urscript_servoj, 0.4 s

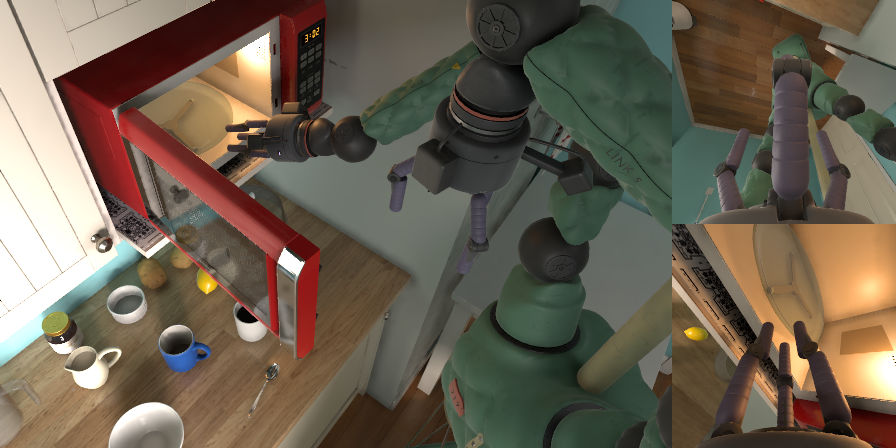R joints 15 -12 29 107 -137 31 -143, 575 -453 542, 80 -48 -36, 31 -18 93, 28. L joints -51 25 -15 73 -14 112 47, 342 -29 770, 0 0 -100, 0 -100 0, 102. Torso joints 484. Camera 536 302 1190, -14 -63 -77, -99 14 6
servoj([0.2605, -0.2146, 0.5073, 1.8685, -2.3907, 0.5406, -2.4896]) # right
rq_move(185) # right
servoj([-0.8863, 0.4353, -0.2563, 1.2688, -0.2366, 1.9604, 0.8259]) # left
rq_move(0) # left
set_torso([0.484])

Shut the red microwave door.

servoj([0.2087, -0.3498, 0.5285, 1.9984, -2.4015, 0.6095, -2.4635]) # right
servoj([-0.8847, 0.4393, -0.2562, 1.2646, -0.2373, 1.9602, 0.8242]) # left
